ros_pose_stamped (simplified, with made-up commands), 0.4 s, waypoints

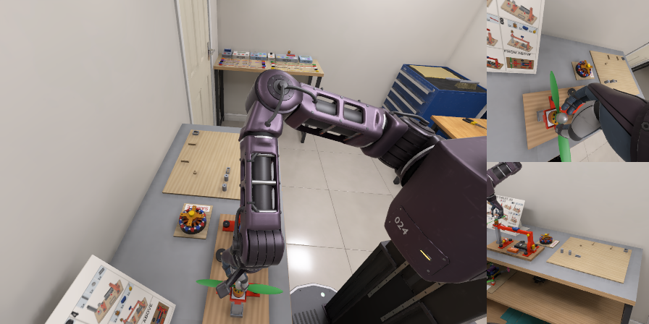R 450 -40 1079, -14 31 -94, 40 -85 -34, 24, tips 12 21 105, 20 58 105, 6 58 106, -9 34 53, -18 33 49. Base. Camera 501 153 1614, -17 -73 -66, -98 19 4
pose: {position: {x: 0.4500, y: -0.0399, z: 1.0794}, orientation: {x: -0.961, y: -0.214, z: 0.037, w: 0.170}}
gripper: {position: 0.0244}
thumb: {thumb_x: 0.0123, thumb_y: 0.0206, thumb_z: 0.1046}
index: {index_x: 0.0202, index_y: 0.0576, index_z: 0.1051}
middle: {middle_x: 0.0057, middle_y: 0.0577, middle_z: 0.1056}
ring: {ring_x: -0.0086, ring_y: 0.0342, ring_z: 0.0534}
little: {little_x: -0.0178, little_y: 0.0329, little_z: 0.0487}
base: {forward: 0.0000, left: 0.0000, turn_left: 0.000}

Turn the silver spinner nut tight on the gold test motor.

pose: {position: {x: 0.4513, y: -0.0387, z: 1.0841}, orientation: {x: -0.866, y: -0.468, z: 0.081, w: 0.154}}
gripper: {position: 0.0246}
thumb: {thumb_x: 0.0125, thumb_y: 0.0204, thumb_z: 0.1046}
index: {index_x: 0.0203, index_y: 0.0580, index_z: 0.1051}
middle: {middle_x: 0.0057, middle_y: 0.0571, middle_z: 0.1054}
ring: {ring_x: -0.0086, ring_y: 0.0343, ring_z: 0.0551}
little: {little_x: -0.0175, little_y: 0.0331, little_z: 0.0492}
base: {forward: 0.0000, left: -0.0001, turn_left: 0.000}
